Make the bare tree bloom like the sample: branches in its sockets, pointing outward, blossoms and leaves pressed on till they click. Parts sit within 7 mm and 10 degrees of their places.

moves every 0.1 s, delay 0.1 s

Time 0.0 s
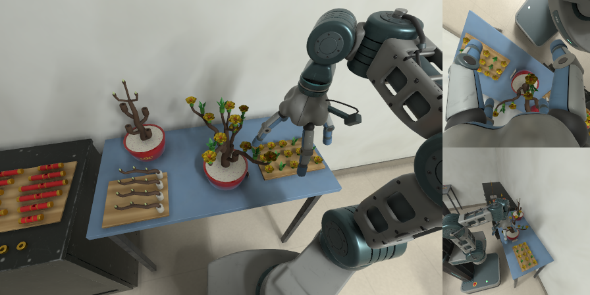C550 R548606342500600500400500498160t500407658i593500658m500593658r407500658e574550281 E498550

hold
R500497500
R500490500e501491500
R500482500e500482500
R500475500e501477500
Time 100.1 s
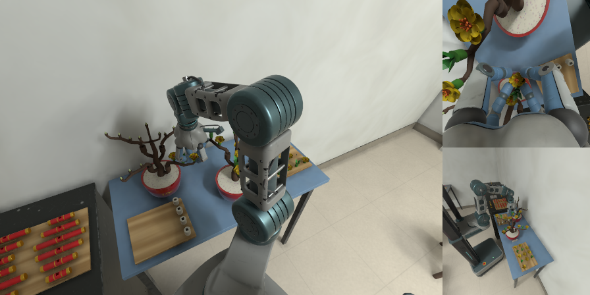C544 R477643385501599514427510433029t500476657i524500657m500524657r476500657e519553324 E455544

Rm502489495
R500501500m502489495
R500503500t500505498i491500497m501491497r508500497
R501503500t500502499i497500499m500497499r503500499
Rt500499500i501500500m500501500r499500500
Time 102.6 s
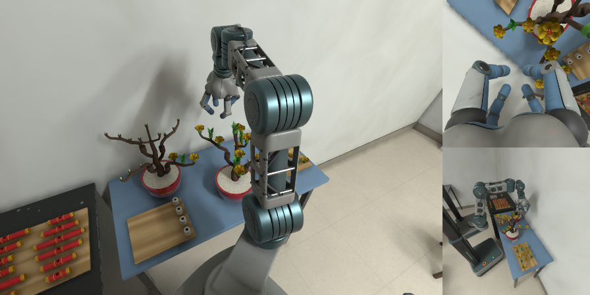C544 R502613417493597524407502462040t500470657i530500657m500530657r470500657e526555331 E455544

R534518538505513501500t500499500i501500500r499500500
R536520535506513501500i501500500r500500499
R536524532505513501500
R536528528502513501500
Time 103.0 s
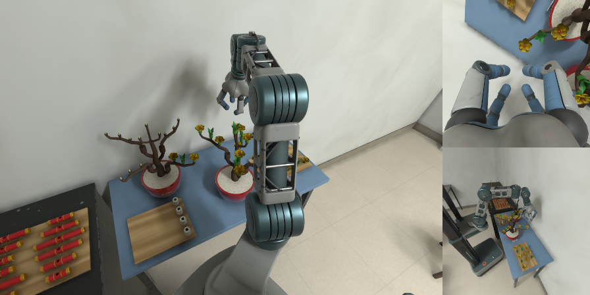C544 R518621433496595531402502481041t500470657i530500657m500530657r470500657e528558340 E455544

R536533522499513501500
R536537516496512501500
R534540508493512501500
R532543502492512501500i499500500
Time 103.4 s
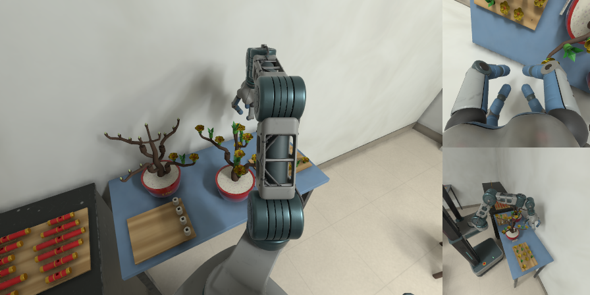C544 R533635441500596528400500499041t500470657i530500657m500530657r470500657e532563350 E455544

R528545495491512501500t500503499i494500498m500495499r505500499
R526545490491511501500t500499500i499500500m500501500r499500500e514518515
R525546487491511502500t500503499i496500499m500496499r504500499e514518515
R524547486491510502500t500500501i502500501m500502501r499500501e513519515
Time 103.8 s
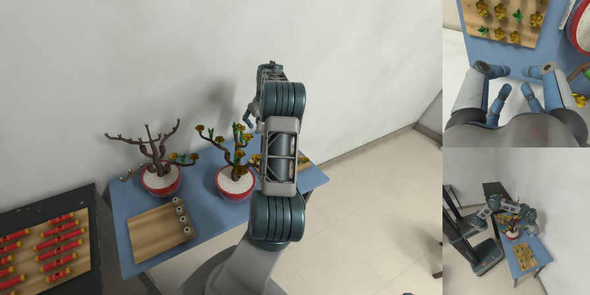C544 R545654438501599515401499516039t500470657i527500657m500528657r472500657e537571358 E455544

R521547487491509501500m500501501r499500501e511521516
R520545488491509500500
R517539490494507500500
R510532493497504500500
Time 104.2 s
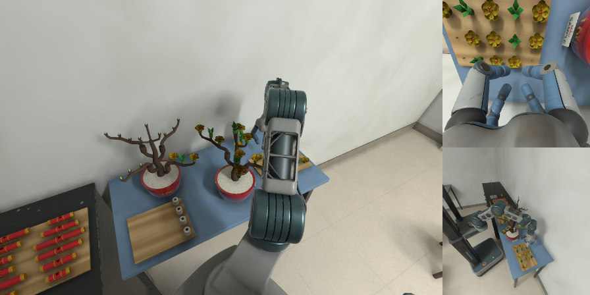C544 R554673432500600501404500529039t500471658i529500657m500529657r471500657e542579365 E455544

R505518495
R502506498
R500500500
hold
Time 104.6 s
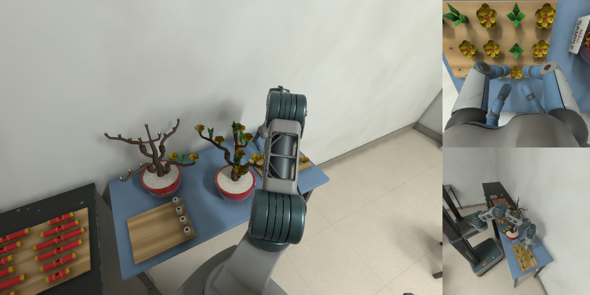C544 R556680431500600500405500531039t500471658i529500657m500529658r471500658e544583367 E455544

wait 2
R499506501
R499512501
R500516501
R500515500
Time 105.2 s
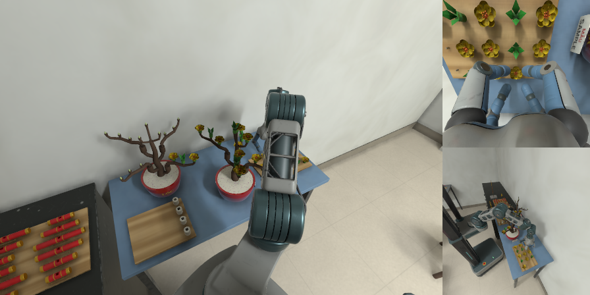C544 R556683431500600500405500531039t500471658i529500657m500529658r471500658e544584368 E455544

R500513499
R500512499
R500507500
hold
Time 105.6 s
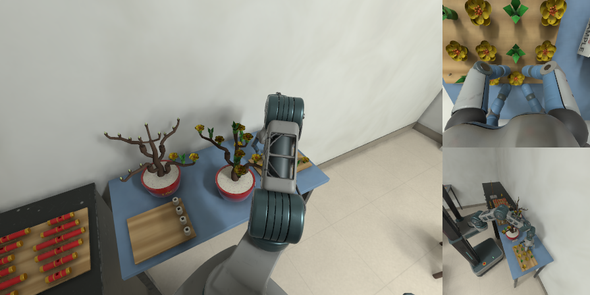C544 R556688431500600500405500531039t500471658i529500657m500529658r471500658e544587369 E455544

hold
Rt500506500i495500500m500495500r505500500
hold
Rt500506500i495500500m500495500r505500500
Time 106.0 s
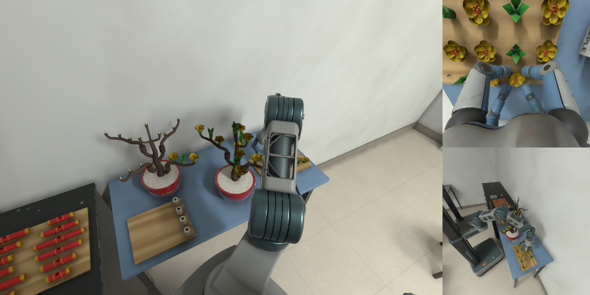C544 R556689431500600500405500531034t500474658i527500658m500527658r473500658e544587370 E455544

Rt500501500i499500500m500499500r505500500
Rt500504498i495500498m500495498r505500498
Rt500507497i490500496m500490496r509500496
R500499500t500509496i487500494m500486494r512500494
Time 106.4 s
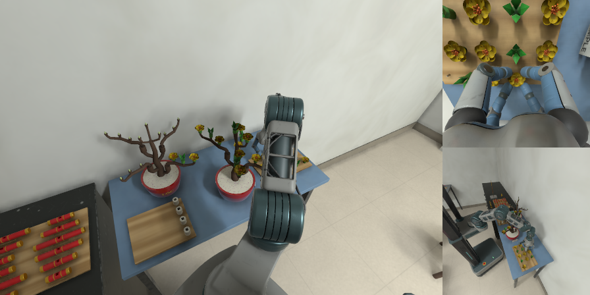C544 R556689431500600500405500531030t500476658i525500658m500525658r476500658e544587370 E455544

R500492500m500487494
R500484500
R497476499m500489495
R494469499500502501500
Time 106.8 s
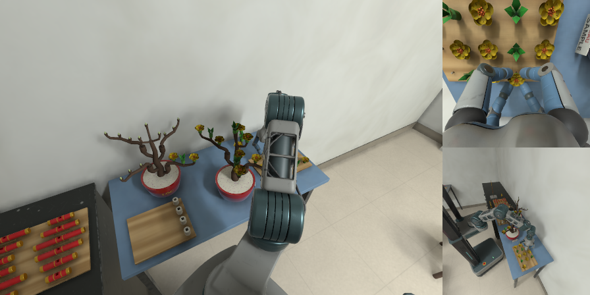C544 R556685431500600500405500531026t500478657i523500657m500523657r477500657e544586369 E455544

R490462500500503501500
R487458499500504500500
R485457499499505500500
R485458499499506500500
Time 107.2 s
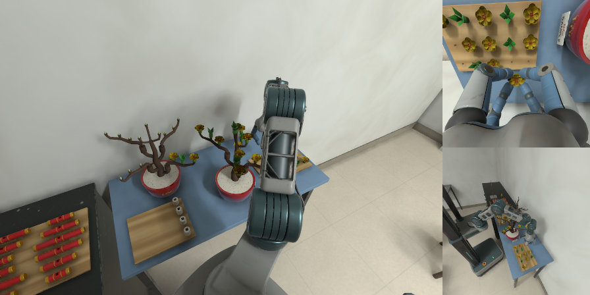C544 R551668431500600501407500536025t500478657i523500656m500523656r478500657e541578364 E455544

R487462499500505500500e494488490
R487465499500504500500
R488466498502505500500
R487467499504505500500
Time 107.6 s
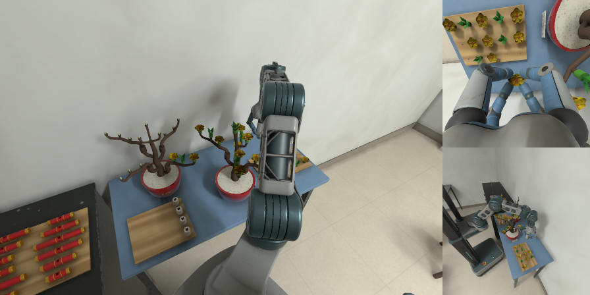C544 R546652430500600501409500542025t500478657i523500656m500523656r478500657e537572360 E455544

R486467498506505500500
R486467498506505501500
R484468496506505501500
R483470495506505501500
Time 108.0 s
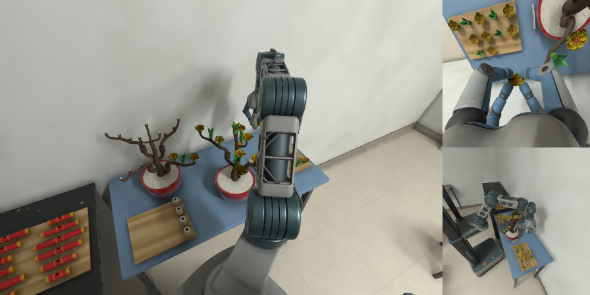C544 R540638430500600510413495549025t500478657i523500656m500523656r478500657e535565353 E455544

R481471493506505501500
R478472492506505502500
R474473490505505503500
R472475488504506503500
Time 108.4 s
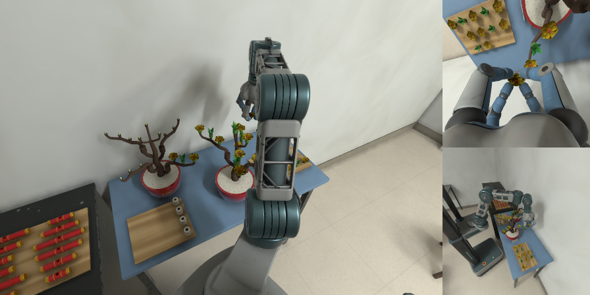C544 R531626427499598519417489555025t500478657i523500656m500523656r478500657e531559344 E455544

R470478486503506503500
R468480485503506504500
R466483483502506504500e497494482
R465485482500506504500e496496485
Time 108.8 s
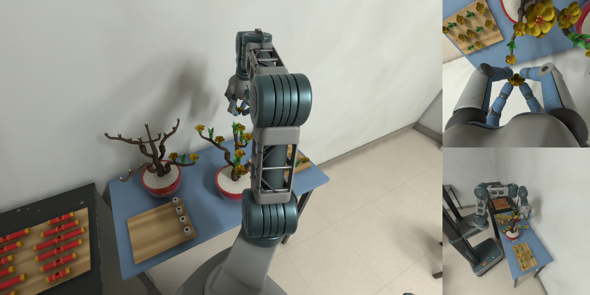C544 R518617421496597525423482561025t500478657i523500656m500523656r478500657e528555335 E455544

R466488482499506504500
R467491483499505504500
R467493483498505504500
R468494482497505504500
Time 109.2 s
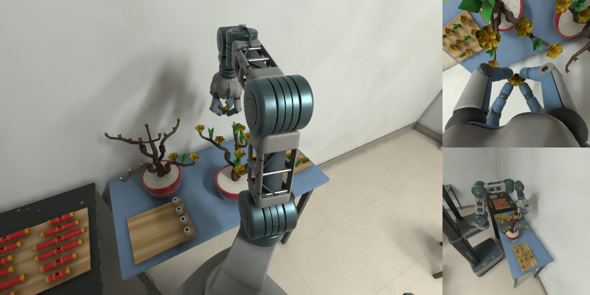C544 R504612414493597524430478568025t500478657i523500656m500523656r478500657e525554329 E455544

R466496481497506503500
R466498481497506503500
R467498481497505503500
R468500482496505502500
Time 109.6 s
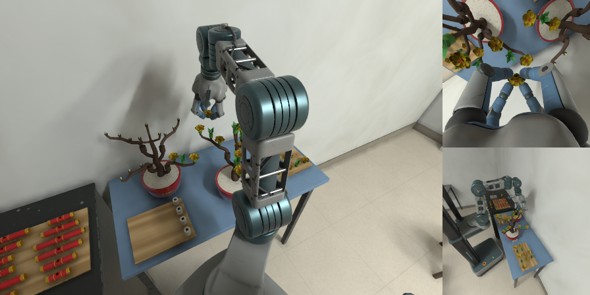C544 R489610406491597521437478574025t500478657i523500656m500523656r478500657e522553326 E455544

R468500482496505502500
R467501481497505502500
R465502478497506502500
R461502477496506502500
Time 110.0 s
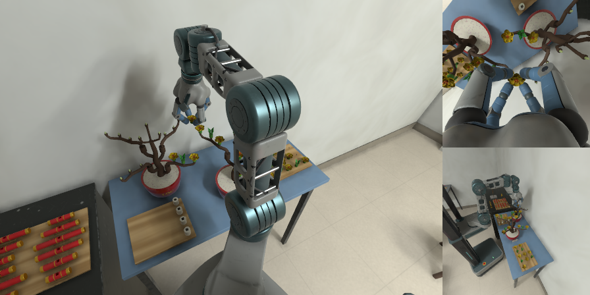C544 R475611398489598517444480580025t500478657i523500656m500523656r478500657e518552324 E455544

R457503476496507502500
R456504475496507502500
R458504475496506502500
R460504477496505501500e486501506
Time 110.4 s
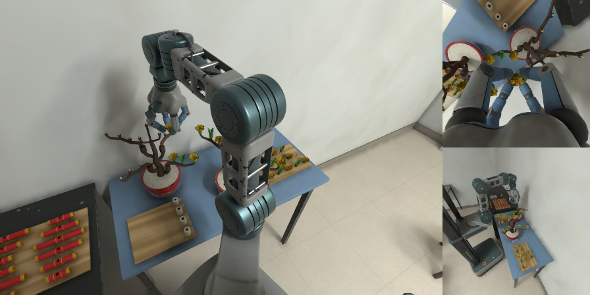C544 R458612388488598513453483586025t500478657i523500656m500523656r478500657e512552324 E455544

R462505480497506501500
R463507481497505501500
R466507482497504500500
R470509485497504499500
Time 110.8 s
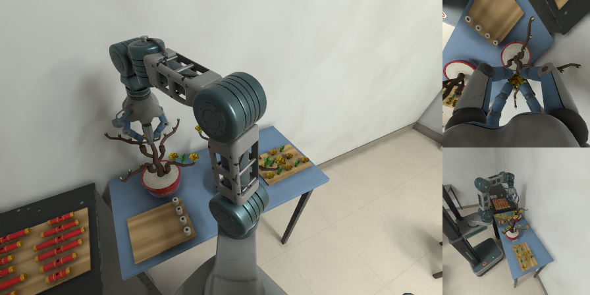C544 R441615379488599509460487591025t500478657i523500656m500523656r478500657e505553326 E455544

R475513489497504499500
R479517494497503498500
R487520500497503497500m501490496
R494521504498503497500
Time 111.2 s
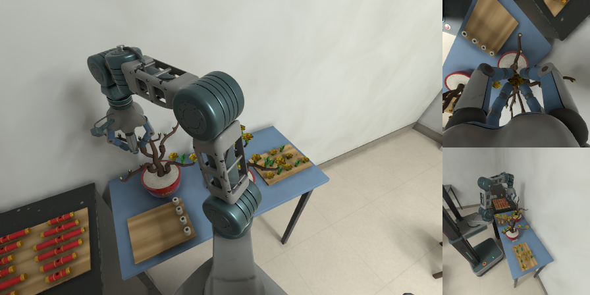C544 R431621375492600505464492593025t500478657i523500656m500523656r478500657e496554329 E455544

R499520505498502497500
R500519505498501497500
R499519504498501497500
R499518502497501496500
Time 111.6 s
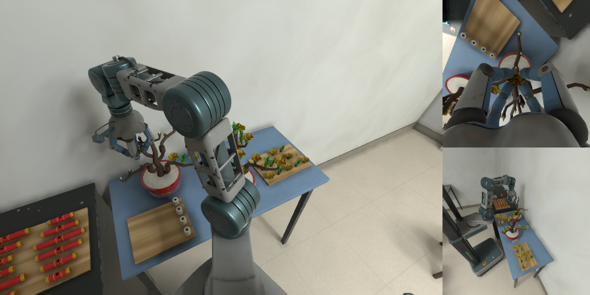C544 R431629377497600502467497594025t500478657i523500656m500523657r478500657e491555332 E455544

R500511501
Rm501491496
Rm501491496
Rm501491496
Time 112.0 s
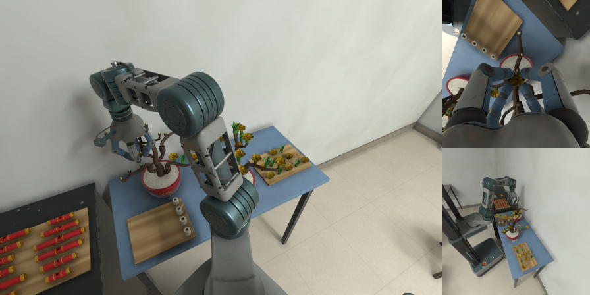C544 R431633377500600500468500595025t500478657i523500656m500523657r478500657e488557335 E455544

Rm501490496
R500505499i490499496m501490496
R500509499i490499496m501491496
R500511500i490499496m501491496
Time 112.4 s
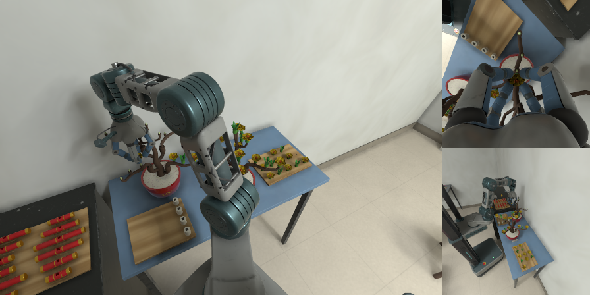C544 R431634377500600500467500595025t500478657i523500656m500523657r478500657e488557335 E455544

R500511500i490499496m501490496
R500511500m501490496
R500509500m501491496
R500505500m501491496
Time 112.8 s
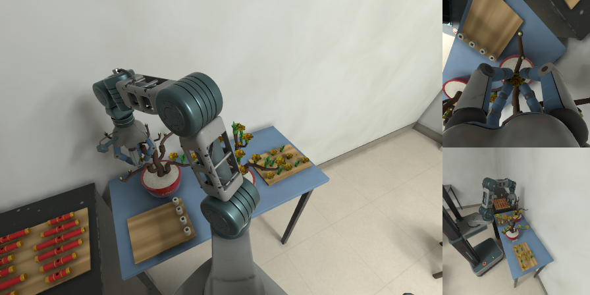C544 R430639377500600500467500595025t500478657i523500657m500523657r478500657e487557335 E455544

R500502500i489499495m501490496
Ri489499495m501490496
Ri489499495m502489496
Ri488499495m502489495r511499495
